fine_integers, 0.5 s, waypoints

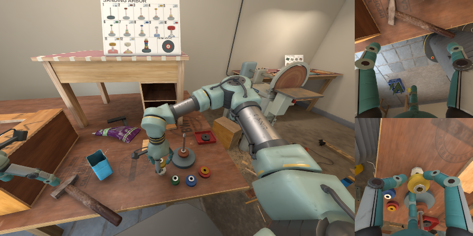R 432 -106 842, 1 0 -100, 92 -40 0, 44, tips 0 -26 144, 30 13 146, -29 12 146. L 398 269 985, 0 0 -100, 0 -100 0, 142, tips 0 82 147, 71 -41 147, -71 -41 147. Base. Head -25 33. Camera 107 -37 1300, 76 -35 -55, -42 -91 0
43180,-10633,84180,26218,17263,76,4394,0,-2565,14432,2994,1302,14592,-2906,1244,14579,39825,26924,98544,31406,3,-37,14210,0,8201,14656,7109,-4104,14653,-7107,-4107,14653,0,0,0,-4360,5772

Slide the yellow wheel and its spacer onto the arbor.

43932,-14673,96228,26212,17276,30,3496,0,-3065,14632,2456,1653,14716,-2497,1713,14703,39823,26946,98538,31411,4,-16,14210,0,8202,14656,7110,-4104,14653,-7108,-4107,14653,-1,1,2,-4357,5772
